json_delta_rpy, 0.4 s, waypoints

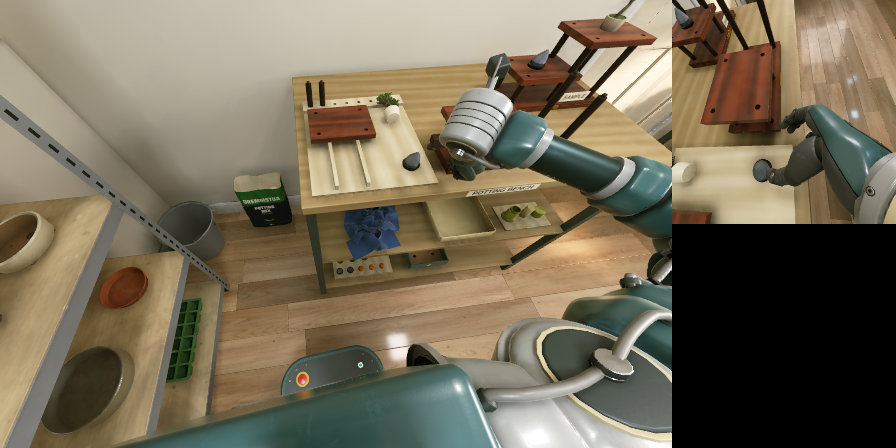R 483 -353 919, 70 6 -71, -30 -87 -38, 68, tips 15 5 124, 23 88 126, 6 89 125, -10 41 66, -21 39 60. Base. Camera 119 -19 1302, 52 -10 -85, -20 -98 0

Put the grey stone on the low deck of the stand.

{"arm": {"position": {"x": 23.6, "y": 40.8, "z": -7.7}, "rotation": {"roll": -16.2, "pitch": 14.9, "yaw": 7.1}, "thumb": {"thumb_x": 0.1, "thumb_y": 0.3, "thumb_z": -0.1}, "index": {"index_x": 0.0, "index_y": 0.4, "index_z": 0.0}, "ring": {"ring_x": 0.0, "ring_y": 0.0, "ring_z": -0.5}, "little": {"little_x": 0.2, "little_y": 0.0, "little_z": 0.1}}}
